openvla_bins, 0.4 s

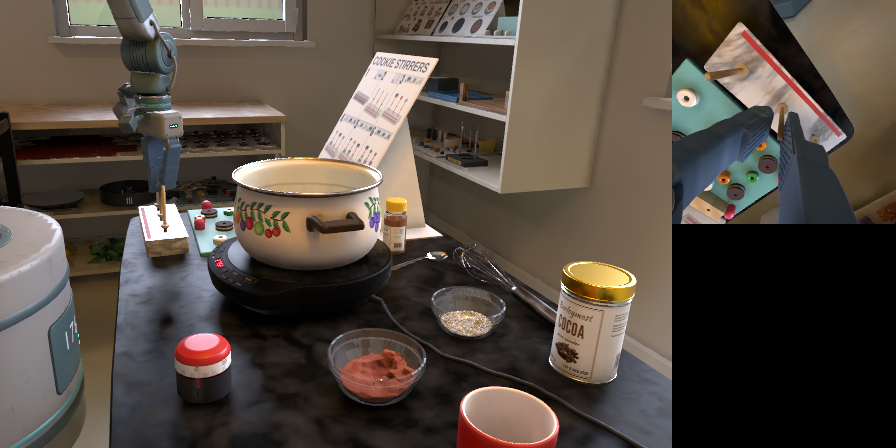R -344 -74 1115, -4 94 34, -77 -24 59, 13. Base. Camera 397, 2 -95 -32

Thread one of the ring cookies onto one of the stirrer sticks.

128 108 123 128 127 128 37 128 128 128
